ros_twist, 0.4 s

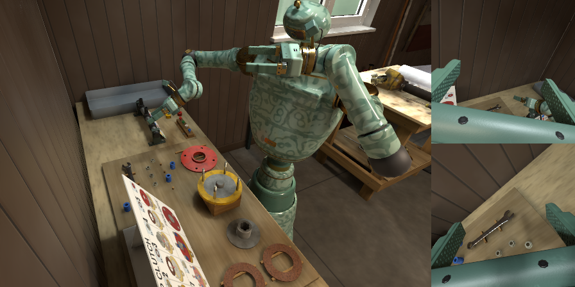R 480 -405 246, 74 -40 -55, -62 -73 -29, 110. L 437 36 613, 57 -82 -7, -82 -57 4, 110. Base. Camera 988 414 832, -60 -52 -61, -69 72 5

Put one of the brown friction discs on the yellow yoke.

right_twist: {linear: {x: -0.086, y: -0.033, z: -0.072}, angular: {x: 0.68, y: 0.43, z: -0.48}}
right_gripper: {position: 0.110}
left_twist: {linear: {x: 0.000, y: 0.000, z: 0.000}, angular: {x: 0.00, y: 0.00, z: 0.00}}
left_gripper: {position: 0.110}
cmd_vel: {linear: {x: 0.000, y: 0.000}, angular: {z: 0.000}}
